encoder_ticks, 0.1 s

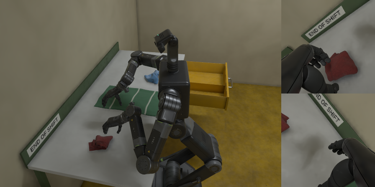R joints 78 46 -89 132 36 -77 76, 404 -97 933, 9 3 -100, 96 26 9, 96, tips 15 -12 123, 21 106 124, 4 106 125, -12 106 122, -28 104 102. L joints 22 36 -44 144 2 -99 54, 360 141 912, 21 0 -98, -98 1 -21, 54, tips 15 -12 124, 21 -81 125, 4 -82 125, -13 -82 121, -28 -84 109. Torso joints 300. Base. Camera 36 1232 1932, 10 -82 -56, -99 -9 -5
2937,2569,1034,3552,2461,1170,2911,96,15,-12,123,21,106,124,4,106,125,-12,106,122,-28,104,102,2295,2453,1553,3687,2072,925,2662,54,15,-12,124,21,-81,125,4,-82,125,-13,-82,121,-28,-84,109,300,0,0,2048

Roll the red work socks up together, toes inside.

2937,2568,1034,3550,2461,1170,2910,96,15,-12,123,21,106,125,4,107,125,-12,106,122,-28,104,102,2296,2452,1554,3685,2072,925,2662,54,15,-12,124,21,-81,125,4,-82,125,-13,-82,121,-28,-84,109,300,0,0,2048
